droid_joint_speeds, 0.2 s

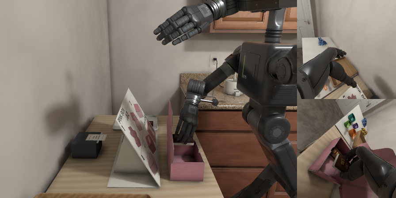R joints 47 3 -66 102 37 -73 -18, 376 162 119, 36 -1 -93, 0 100 -1, 48, tips 15 15 125, 21 77 125, 4 78 125, -12 72 122, -28 75 109. L joints -6 129 30 118 69 -72 144, 479 360 531, 78 -14 -61, -25 -96 -10, 96, tips 15 12 123, 21 -106 124, 4 -106 125, -13 -107 122, -28 -104 102. Torso joints 385. Base. Camera 513 993 540, 1 -96 -29, -100 -1 0

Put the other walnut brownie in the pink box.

[-0.06, 0.02, -0.04, -0.04, -0.05, 0.09, -0.03, 0.65, 0.000, 0.000, 0.000, 0.000, 0.000, 0.000, 0.000, 0.000, 0.000, 0.000, 0.000, 0.000, 0.000, 0.000, 0.000, 0.00, 0.00, 0.00, 0.00, 0.00, 0.00, 0.00, 0.00, 0.000, 0.000, 0.000, 0.000, 0.000, 0.000, 0.000, 0.000, 0.000, 0.000, 0.000, 0.000, 0.000, 0.000, 0.000, 0.000, 0.000, 0.000, 0.00]
